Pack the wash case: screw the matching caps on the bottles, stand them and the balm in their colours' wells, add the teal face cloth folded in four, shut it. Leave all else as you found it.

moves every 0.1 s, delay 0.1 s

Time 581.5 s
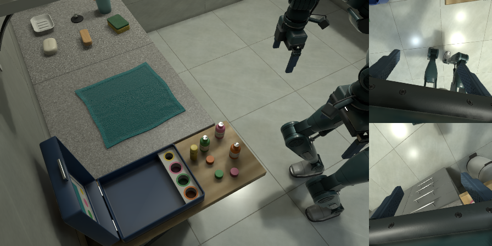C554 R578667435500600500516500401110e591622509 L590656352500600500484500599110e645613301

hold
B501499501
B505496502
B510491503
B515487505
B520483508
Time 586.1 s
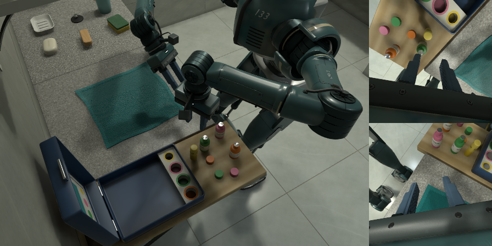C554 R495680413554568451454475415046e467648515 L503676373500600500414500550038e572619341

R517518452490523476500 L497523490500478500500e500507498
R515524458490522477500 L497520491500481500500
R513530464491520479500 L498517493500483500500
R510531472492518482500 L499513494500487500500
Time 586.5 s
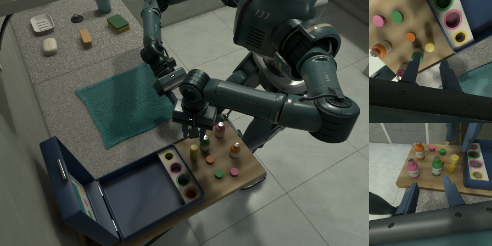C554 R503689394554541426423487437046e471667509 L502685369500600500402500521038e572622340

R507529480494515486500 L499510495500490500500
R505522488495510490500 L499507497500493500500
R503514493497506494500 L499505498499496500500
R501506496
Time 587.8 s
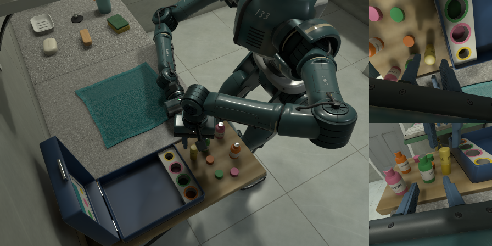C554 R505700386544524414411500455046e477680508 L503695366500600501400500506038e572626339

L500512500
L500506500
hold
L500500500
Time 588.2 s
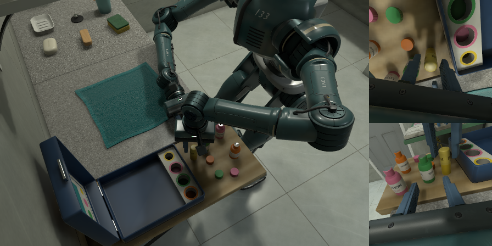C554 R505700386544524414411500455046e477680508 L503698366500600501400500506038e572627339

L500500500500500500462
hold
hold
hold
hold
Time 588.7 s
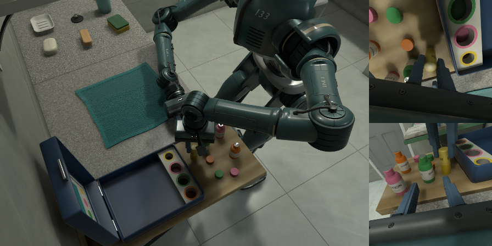C554 R505700386544524414411500455046e477680508 L503698366500600501400500506022e572627339

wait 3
L499495500
L500489500500499500500
L500480500500497500500e502490502
L500474500500495500500
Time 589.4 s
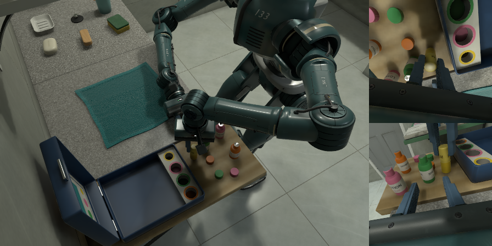C554 R505700386544524414411500455046e477680508 L503695366500600501400500505022e573625339

L496472500500493500500
L491476500500490500500
L481485498500485500500
L471492497500481500500
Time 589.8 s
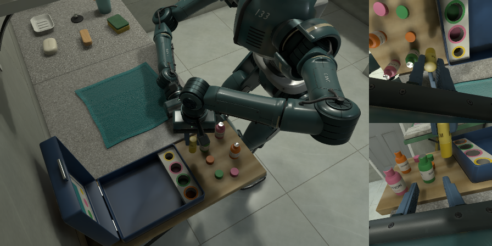C554 R505700386544524414411500455046e477680508 L500684366499600501400500493022e570621341

L465498496500478500500
L465501496500478500500
L473506497500482500500
L483511498500486500500e484499507
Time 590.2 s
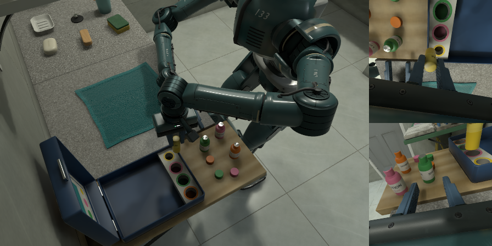C554 R505700386544524414411500455046e477680508 L486684364500600501407500462022e558620345

L492512498499492500500
L497510499499496500500
L500507500
hold
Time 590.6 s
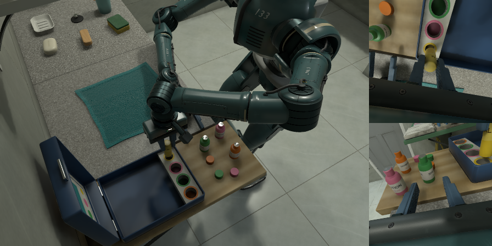C554 R505700386544524414411500455046e477680508 L483688364500600500412500452022e555621347

hold
hold
L501502500
L501505500
L501508500
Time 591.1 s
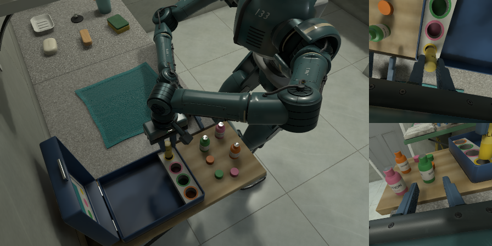C554 R505700386544524414411500455046e477680508 L483689364500600500412500453022e556621346

L501509500
L500512499
L500514499
L500513500
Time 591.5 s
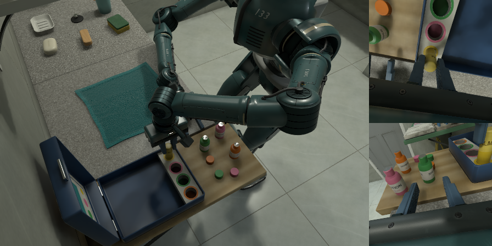C554 R505700386544524414411500455046e477680508 L483694364500600500412500453022e555623346

L500510500
L500506500
hold
hold
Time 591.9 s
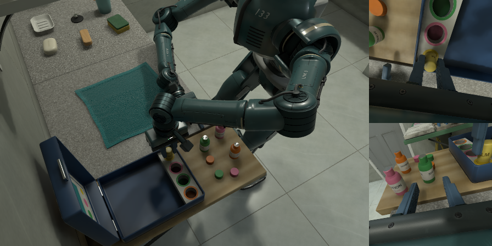C554 R505700386544524414411500455046e477680508 L483697364500600500412500453022e555624346

L500500500500500500510
hold
hold
hold
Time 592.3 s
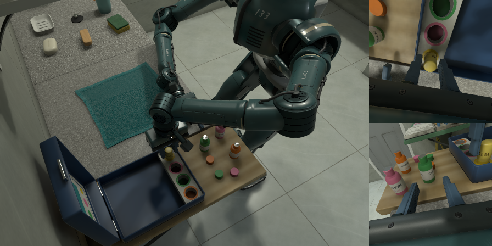C554 R505700386544524414411500455046e477680508 L483697364500600500412500453032e555624346

L500498500
L500493500
L501486500500498501500
L503482499500495500500
L509484497500487500508
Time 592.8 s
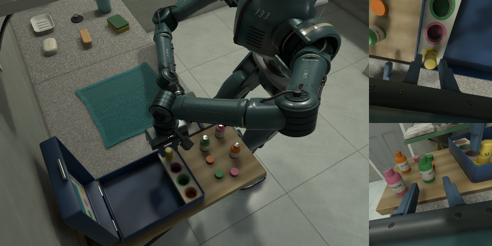C554 R505700386544524414411500455046e477680508 L484693364500600500413499451032e556622346

L516491494500477500500
L525497491500465500500e524495492
L531500489500455500500e531495491
L535500489500450500500e535503489
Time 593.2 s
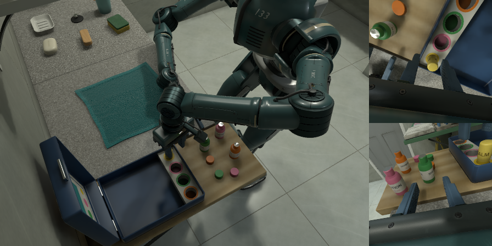C554 R505700386544524414411500454046e477680508 L492690361500600500439499421040e566620343

L536500488501448500500e538514487
L536500487501448500500e539514489
L536501487500448499500
L535501488500449499500e536516494
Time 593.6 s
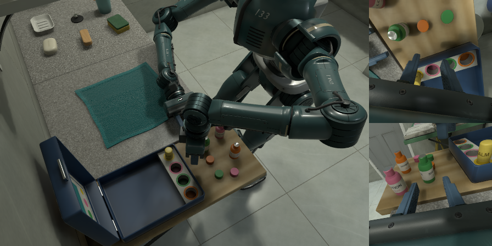C554 R505700386544524414411500454046e477680508 L507690356499600500509500400040e582625338

L533500488500451499500e536520495
L527500490500460500500e529516498
L519500493500472500500e520509500
L511500497500484499500
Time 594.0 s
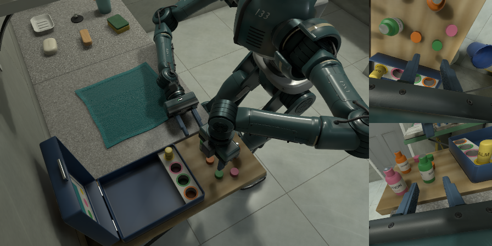C554 R505700386544524414411500455046e477680508 L520690351499600500567501426040e595632337

L504500499500493499500
hold
hold
R503499496 L500506500
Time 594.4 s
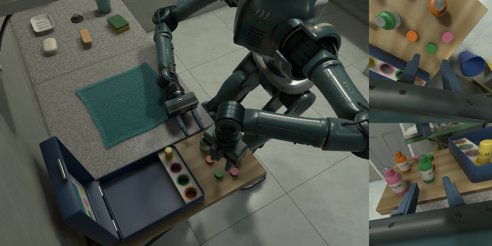C554 R505700386544524414411500455046e477680508 L521690351500600500574500433040e596632337

R507499492 L501513500
R512499485 L501522500
R514499479 L501528500
R514500478 L500530500
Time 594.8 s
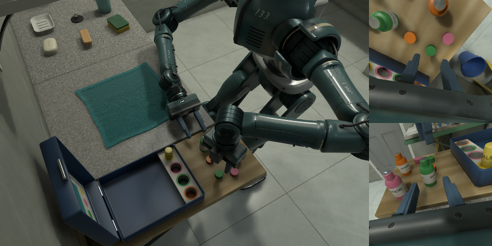C554 R509700381544524414411500454046e478679502 L522697351500600500574500432040e596634337

R512501479 L500529500
R508501484 L500523500
R506501489 L500516499
R503501494 L500508500
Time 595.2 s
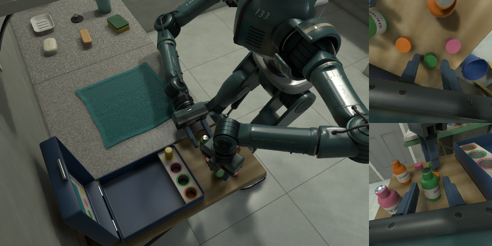C554 R514700373544524414411500454046e480679495 L522708351500600500574500432040e594636336

hold
hold
R500499501500500500460 L500499500500500500460
R500500500500500500460
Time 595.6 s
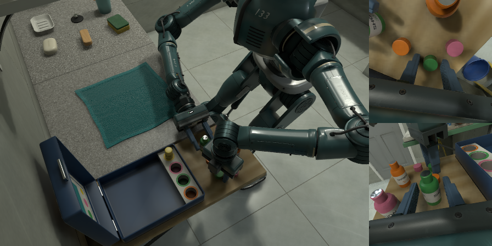C554 R514700372544524414411500455046e481679494 L522709351500600500574500432040e594636336

R500500500500500500460
R500500500500500500464
hold
hold
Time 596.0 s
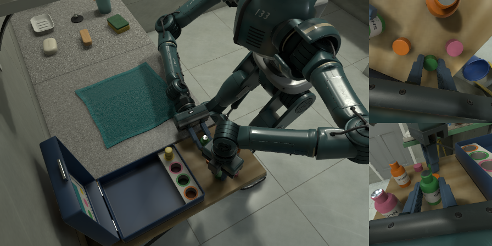C554 R514700372544524414411500455030e481679494 L522709351500600500574500432025e594636336

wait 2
L500496500
L500490500
L500480500
L500471500
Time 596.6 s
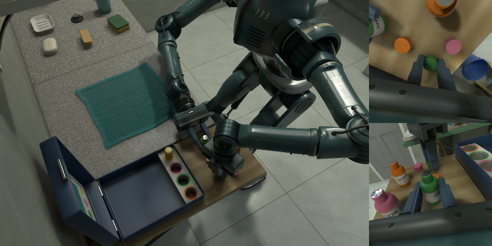C554 R514700372544524414411500455030e480679494 L522704351500600500574500432025e595636337

L500466501500498500500
L499466503500495500500
L496474509500485500500
L493484517500473499500
